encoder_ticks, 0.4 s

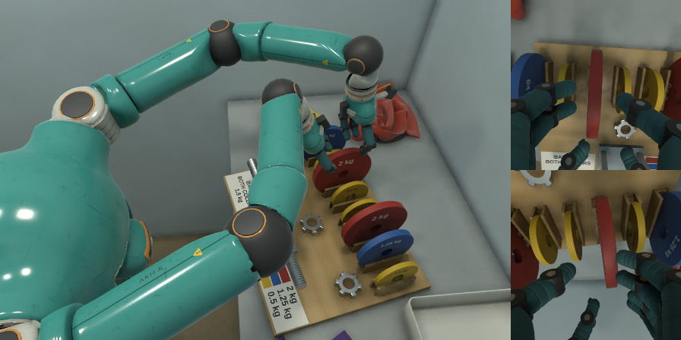R joints 128 12 -80 66 75 -78 -12, 571 192 175, 50 10 -86, -11 99 5, 40, tips 0 -29 145, 12 28 146, -12 28 146. L joints 115 57 -72 70 -89 93 -41, 646 222 189, 15 3 -99, 19 -98 0, 39, tips 0 29 145, 12 -27 146, -12 -27 146. Torso joints 405. Base. Camera 349 -384 826, 7 65 -76, 99 -12 -1
3509,2190,1136,2797,2897,1161,1913,40,0,-29,145,12,28,146,-12,28,146,3352,2700,1234,2842,1031,3111,1580,39,0,29,145,12,-27,146,-12,-27,146,405,0,0,2048

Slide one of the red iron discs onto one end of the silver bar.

3523,2145,1123,2733,2865,1187,1852,40,0,-29,145,12,28,147,-12,28,147,3352,2700,1234,2841,1031,3111,1580,39,0,29,145,12,-28,146,-12,-28,146,405,0,0,2048
